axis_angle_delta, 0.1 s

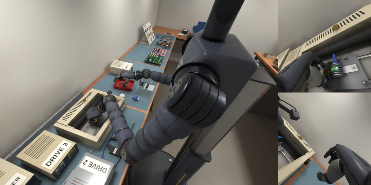R 503 -229 180, 56 10 -82, 77 31 56, 32, tips 15 14 124, 15 79 125, 6 43 74, -10 41 66, -21 39 59. L 523 61 61, 0 0 -100, -94 -35 0, 7, tips 14 -30 125, 17 -58 126, 7 -45 69, -10 -41 63, -22 -41 56. Base. Camera 130 491 764, 21 -74 -63, -93 -35 10

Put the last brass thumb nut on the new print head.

right position: 0.0 0.0 0.0; gripper: 3.2; thumb: 0.0 0.0 0.0; middle: 0.0 0.0 -0.1; ring: 0.0 0.0 0.0; little: 0.0 0.0 0.0
left position: 0.0 0.0 0.0; gripper: 0.0; thumb: -0.2 -1.9 -0.5; index: 0.3 1.7 -0.7; middle: 0.0 0.0 -0.1; ring: 0.0 0.0 0.0; little: 0.0 0.0 0.0
base: 0.0 0.0 0.0
